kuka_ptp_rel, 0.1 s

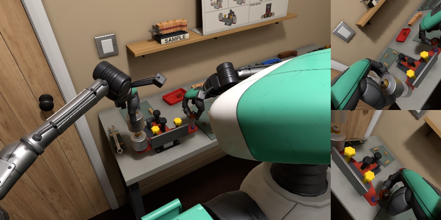R joints 117 53 -97 126 71 -69 60, 471 -86 128, 1 0 -100, 95 31 1, 19, tips 15 29 124, 23 62 125, 9 63 125, -10 41 59, -21 40 53. L joints 135 60 -102 120 92 -69 41, 470 136 218, 0 -1 -100, -92 38 0, 45, tips 15 -15 125, 25 -75 126, 6 -75 125, -10 -43 56, -22 -42 51. Torso joints 221. Base. Camera -24 263 627, 71 -34 -62, -46 -88 -5

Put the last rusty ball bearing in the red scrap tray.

R: PTP_REL {A1 0.62, A2 -0.27, A3 0.93, A4 -0.72, A5 1.45, A6 -0.79, A7 -0.78}
R: GRIP(4.3)
R: SET_little({little_x -0.4, little_y 1.0, little_z -1.3})
L: PTP_REL {A1 -0.09, A2 -0.07, A3 -0.04, A4 -0.16, A5 -0.01, A6 0.07, A7 -0.09}
L: GRIP(30.2)
